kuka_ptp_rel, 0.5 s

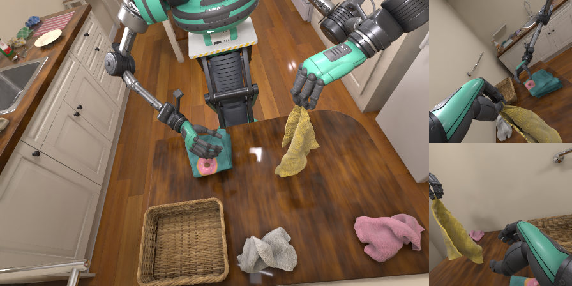R joints 9 49 -40 109 71 -4 29, 453 -66 973, 18 86 -47, 96 -5 27, 50, tips 15 14 124, 21 80 125, 4 80 125, -13 80 122, -28 82 109. L joints 48 33 -14 89 90 -97 -51, 499 175 1163, 7 -26 -96, -11 96 -26, 0, tips 13 -51 120, 21 -54 125, 4 -56 126, -13 -49 122, -28 -50 110. Torso joints 371. Base. Camera 853 16 1556, -56 -13 -82, 7 98 -20

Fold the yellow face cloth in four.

R: PTP_REL {A1 0.15, A2 0.02, A3 -1.91, A4 -1.81, A5 6.18, A6 2.29, A7 3.88}
R: GRIP(48.6)
L: PTP_REL {A1 6.54, A2 0.04, A3 -7.12, A4 -7.21, A5 6.85, A6 -6.19, A7 -8.73}
